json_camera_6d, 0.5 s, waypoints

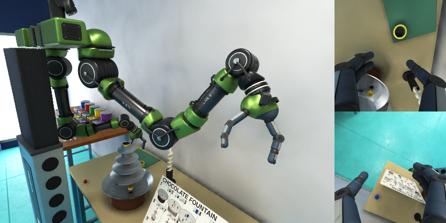R 203 95 466, -33 93 -17, -93 -28 25, 97, tips 0 -58 146, 12 56 147, -12 56 147. L -212 264 1309, 2 95 30, 90 -15 42, 70, tips 0 44 145, 12 -42 147, -12 -43 147. Base. Camera 810, 2 -96 -28
{"right": {"position": [0.203, 0.095, 0.466], "rotation": [-0.181, -0.235, -0.955, -0.926, -0.285, 0.246], "gripper": 0.097, "thumb": [0.000, -0.058, 0.146], "index": [0.012, 0.056, 0.147], "middle": [-0.012, 0.056, 0.147]}, "left": {"position": [-0.212, 0.264, 1.309], "rotation": [-0.445, -0.264, 0.856, 0.895, -0.152, 0.419], "gripper": 0.070, "thumb": [0.000, 0.044, 0.145], "index": [0.012, -0.042, 0.147], "middle": [-0.012, -0.043, 0.147]}, "base": [0.000, 0.000, 0.000]}

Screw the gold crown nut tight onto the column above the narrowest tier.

{"right": {"position": [0.203, 0.095, 0.466], "rotation": [-0.181, -0.235, -0.955, -0.926, -0.285, 0.246], "gripper": 0.097, "thumb": [0.000, -0.059, 0.146], "index": [0.012, 0.057, 0.147], "middle": [-0.012, 0.057, 0.147]}, "left": {"position": [-0.202, 0.354, 1.413], "rotation": [-0.629, -0.110, 0.770, 0.775, -0.165, 0.609], "gripper": 0.069, "thumb": [0.000, 0.044, 0.146], "index": [0.012, -0.042, 0.147], "middle": [-0.012, -0.043, 0.147]}, "base": [0.000, 0.000, 0.000]}
